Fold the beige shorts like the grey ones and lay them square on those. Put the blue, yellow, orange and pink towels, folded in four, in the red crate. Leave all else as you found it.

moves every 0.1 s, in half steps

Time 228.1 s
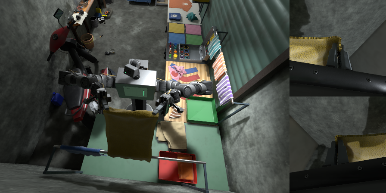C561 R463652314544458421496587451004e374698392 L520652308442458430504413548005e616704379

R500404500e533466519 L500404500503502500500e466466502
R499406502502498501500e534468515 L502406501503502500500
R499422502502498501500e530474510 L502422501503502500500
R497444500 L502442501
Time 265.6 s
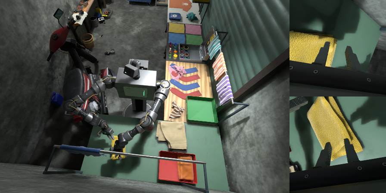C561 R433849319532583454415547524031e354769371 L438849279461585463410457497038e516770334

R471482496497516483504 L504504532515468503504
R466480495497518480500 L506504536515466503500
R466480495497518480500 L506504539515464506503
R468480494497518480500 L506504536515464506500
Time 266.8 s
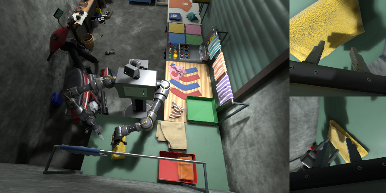C561 R412837315541564435454576546039e338771399 L442852301477593469444462426061e515774335

R465480494497518480500 L503504540516466505504
R465480494497518480503 L505504538516466505500
R468480494497518480500 L506504539515466503503
R468478494497516483500 L505504538515466503500e492502504
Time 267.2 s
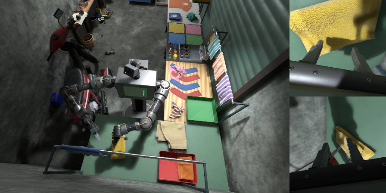C561 R405833314541557429471582549042e336772407 L442853309481595475465470411068e514777336

R465478494497518483500 L505504538515464506504e494500501
R465480494497518480500 L505502538515464506500e496492499
R465480494497518480500 L505504538516466505504e497494500
R465480494497518480503 L505504538515466503500e499494502
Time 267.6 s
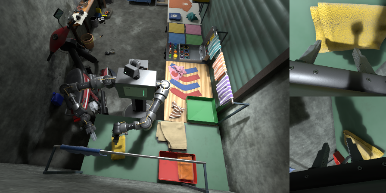C561 R398829313539551423488586550042e334772413 L443854317483597481490479403076e513776336

R465480494497518480500 L505504538515466503500e500492500
R471484496498514486500 L505502531512472504500e501494498
R480490497498510489500 L504502522510480503500e504494498
R491492499 L502500511506490502500
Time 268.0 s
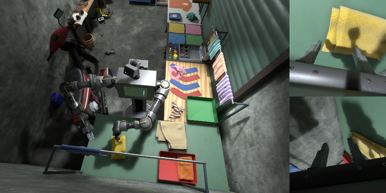C561 R391825312536545418504587549045e333771418 L444855324484598487511488401076e513775336

L500500503502496501503
L500500500
hold
hold
R501500498
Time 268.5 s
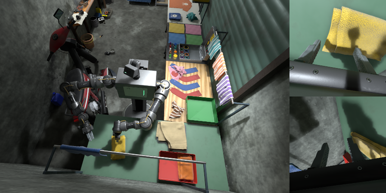C561 R391825312536545418504587549045e333771418 L444855324484598487512488401079e514775336

hold
hold
hold
L502512501
L502528501
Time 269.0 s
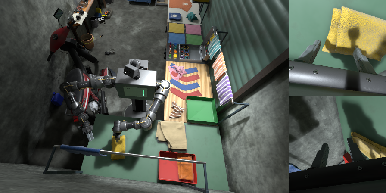C561 R391825312536545418504587549045e333771418 L444855324484598487512488401079e514775336

L504542501
L504548501
L504542501
L502532501
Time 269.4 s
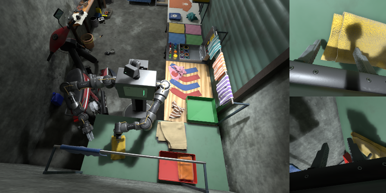C561 R391825312536545418504587549045e333771418 L444864324484598487512489401079e514781336

L500522500
L500516500
L500510500
L500506500500500500491
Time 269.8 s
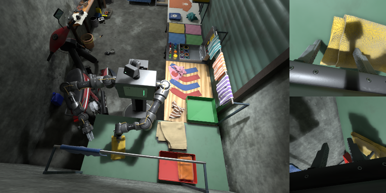C561 R391825312536545418504587549045e333771418 L444868324484598486512488401079e514784337

L501504496
R500500500 L501504491498500499483
L501502491497500500500
L502502494497500500490
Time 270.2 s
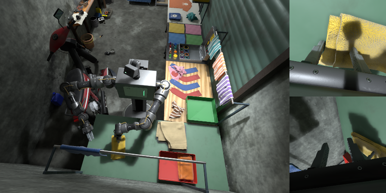C561 R391825312536545418504587549045e333771418 L445868323484598484512486402062e513783337

L501504491496500499500
L501504491496500499492
L503504490496500499500
L501504491494500498492
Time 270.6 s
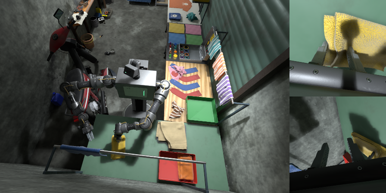C561 R391825312536545418504587549045e333771418 L445868321485597481512482402045e513783337

L503504490491500499500
L501504491488500499490
L501504488487500498500
L501504491484500498491
